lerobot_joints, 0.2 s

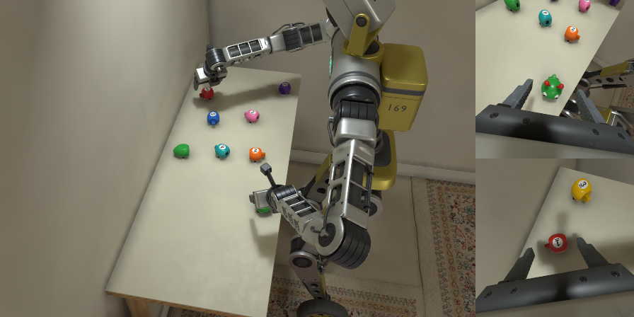R joints 43 37 -53 77 -156 84 88, 545 -346 817, 28 -42 -86, -83 -56 0, 83. L joints 1 82 -56 135 -134 19 -9, 242 176 836, 27 -61 -74, -91 -41 0, 83. Torso joints 448. Base. Camera 180 1029 1898, 12 -68 -73, -98 -18 0
{"right_j1.pos": 43.3, "right_j2.pos": 36.6, "right_j3.pos": -53.1, "right_j4.pos": 77.1, "right_j5.pos": -156.1, "right_j6.pos": 84.2, "right_j7.pos": 88.1, "right_grip.pos": 76, "left_j1.pos": 0.8, "left_j2.pos": 81.9, "left_j3.pos": -56.4, "left_j4.pos": 134.6, "left_j5.pos": -133.8, "left_j6.pos": 19.2, "left_j7.pos": -8.6, "left_grip.pos": 75, "t1.pos": 448.0, "forward.pos": 0.0, "left.pos": 0.0, "turn_left.pos": 0.0}

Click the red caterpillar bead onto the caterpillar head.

{"right_j1.pos": 43.5, "right_j2.pos": 36.4, "right_j3.pos": -54.2, "right_j4.pos": 75.3, "right_j5.pos": -156.0, "right_j6.pos": 82.4, "right_j7.pos": 88.2, "right_grip.pos": 76, "left_j1.pos": 0.7, "left_j2.pos": 79.5, "left_j3.pos": -56.8, "left_j4.pos": 132.6, "left_j5.pos": -134.3, "left_j6.pos": 19.7, "left_j7.pos": -9.6, "left_grip.pos": 75, "t1.pos": 448.2, "forward.pos": -0.2, "left.pos": 0.0, "turn_left.pos": 0.0}
